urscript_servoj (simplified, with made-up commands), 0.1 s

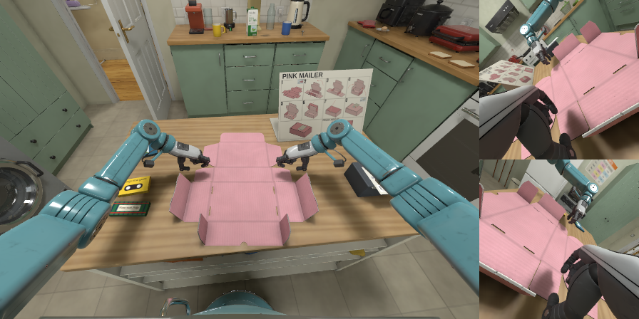R joints 58 28 -48 53 92 -70 -75, 566 -196 840, 1 8 -100, 17 98 8, 27, tips 16 18 107, 17 76 107, 6 44 74. L joints 51 19 -28 56 72 -78 -73, 566 170 841, 2 -8 -100, -17 98 -9, 26, tips 16 -18 107, 17 -75 108, 6 -44 74. Torso joints 326. Base. Head 0 49. Camera 140 0 1379, 66 0 -75, 0 -100 0
right: servoj([1.0138, 0.4862, -0.8465, 0.9183, 1.6051, -1.2301, -1.3100])
right: rq_move(183)
right: set_thumb([0.016, 0.018, 0.107])
right: set_index([0.017, 0.076, 0.107])
right: set_middle([0.006, 0.044, 0.074])
left: servoj([0.8947, 0.3335, -0.4900, 0.9688, 1.2598, -1.3681, -1.2726])
left: rq_move(185)
left: set_thumb([0.016, -0.018, 0.107])
left: set_index([0.017, -0.075, 0.108])
left: set_middle([0.006, -0.044, 0.074])
set_torso([0.326])
set_base([0.000, 0.000, 0.0000])
set_head([0.0002, 0.8490])

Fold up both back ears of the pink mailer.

right: servoj([1.0096, 0.4789, -0.8465, 0.9020, 1.6034, -1.2233, -1.3236])
left: servoj([0.8921, 0.3299, -0.4909, 0.9567, 1.2580, -1.3598, -1.2830])
left: set_index([0.017, -0.076, 0.108])
